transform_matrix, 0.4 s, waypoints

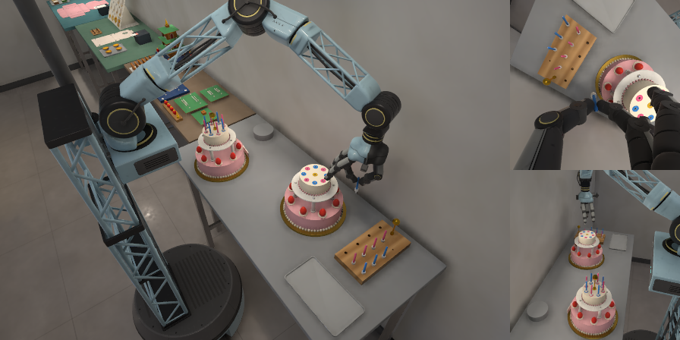R 653 -473 272, -4 7 -100, -57 82 8, 2, tips 0 -13 175, 30 98 175, 0 12 177, -30 95 177. Camera 21 -992 1075, 32 65 -69, 86 -50 -8
matrix: -0.819 -0.573 -0.039 0.653 -0.574 0.816 0.066 -0.473 -0.006 0.077 -0.997 0.272; gripper: 0.002; thumb: 0.000 -0.013 0.175; index: 0.030 0.098 0.175; middle: 0.000 0.012 0.177; ring: -0.030 0.095 0.177

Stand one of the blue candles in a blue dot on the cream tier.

matrix: -0.819 -0.572 -0.050 0.629 -0.574 0.815 0.072 -0.381 -0.001 0.088 -0.996 0.300; gripper: 0.000; thumb: 0.000 -0.006 0.172; index: 0.030 0.096 0.176; middle: 0.000 0.001 0.172
